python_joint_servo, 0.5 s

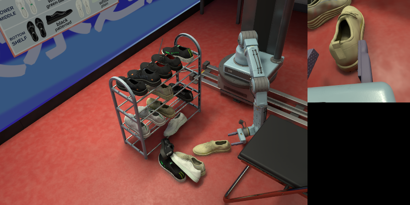R joints -39 97 4 76 -127 101 -39, 549 183 87, 69 -70 -15, -71 -70 1, 72. Torso joints 9. Base. Camera 1738 748 1593, -51 -54 -67, -66 75 -10
arm.servo_j([-0.685, 1.694, 0.063, 1.323, -2.209, 1.771, -0.687])
arm.gripper.move(0.072)
torso.move(0.009)
base.move(0.000, 0.000, 0.000)

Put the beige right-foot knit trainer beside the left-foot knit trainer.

arm.servo_j([-0.622, 1.789, 0.024, 1.179, -2.226, 1.697, -0.701])
